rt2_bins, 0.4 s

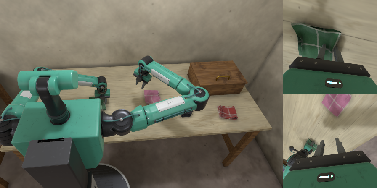R 482 -385 243, 11 13 -99, -65 -74 -17, 39. L 542 -110 13, -1 6 -100, 4 -100 -6, 28. Base. Camera -442 -264 1169, 67 -10 -74, -11 -99 3

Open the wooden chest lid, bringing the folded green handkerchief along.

0 128 128 128 128 128 128 165 128 132 128 128 128 128 222 128 128 128
